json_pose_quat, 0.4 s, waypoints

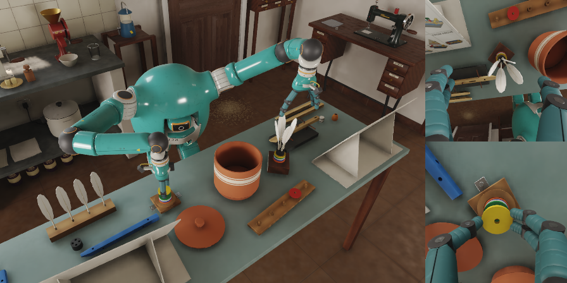R 474 -186 72, 0 0 -100, -96 28 1, 40, tips 0 -28 145, 12 28 146, -12 28 146. L 505 352 318, -1 0 -100, 0 -100 0, 126, tips 0 75 145, 12 -74 147, -12 -74 147. Base. Camera 1309 -354 1007, -70 31 -64, 40 92 0
{"right": {"position": [0.474, -0.186, 0.072], "rotation": [0.001, 0.599, -0.801, -0.003], "gripper": 0.040, "thumb": [0.000, -0.028, 0.145], "index": [0.012, 0.028, 0.146], "middle": [-0.012, 0.028, 0.146]}, "left": {"position": [0.505, 0.352, 0.318], "rotation": [0.002, -1.000, -0.001, 0.003], "gripper": 0.126, "thumb": [0.000, 0.075, 0.145], "index": [0.012, -0.074, 0.147], "middle": [-0.012, -0.074, 0.147]}, "base": [0.000, 0.000, 0.000]}

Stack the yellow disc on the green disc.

{"right": {"position": [0.474, -0.187, 0.064], "rotation": [0.001, 0.600, -0.800, -0.004], "gripper": 0.025, "thumb": [0.000, -0.018, 0.143], "index": [0.012, 0.020, 0.145], "middle": [-0.012, 0.021, 0.145]}}
